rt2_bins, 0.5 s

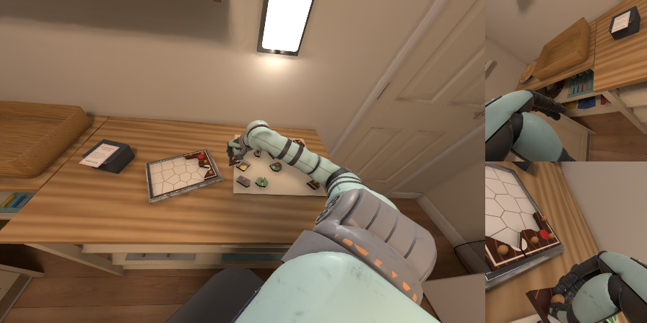R 467 -376 89, 0 -1 -100, 100 -1 0, 7, tips 13 29 104, 20 49 105, 5 48 105. L 375 417 302, 0 0 -100, -100 0 0, 81, tips 13 10 103, 18 -89 104, 3 -90 105. Base. Head -42 42. Camera 124 -56 578, 46 -50 -73, -67 -74 9

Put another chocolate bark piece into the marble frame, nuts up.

0 155 172 128 128 129 201 255 128 128 128 128 128 128 128 128 128 128 128 128 128 128 128 0 128 128 128 128 128 128 128 128 128 128 128 128 128 128
